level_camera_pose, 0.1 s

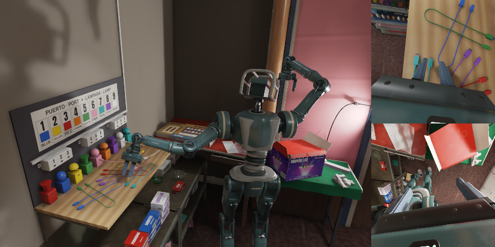R 728 413 1804, 0 100 0, 100 0 4, 110. L -327 763 1220, -25 82 -52, -90 0 44, 30. Base. Camera 827, 0 35 94, 100 0 0
R682603701500600500600500504110 L418691555475582448410500544030 B500500500

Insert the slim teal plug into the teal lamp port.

hold
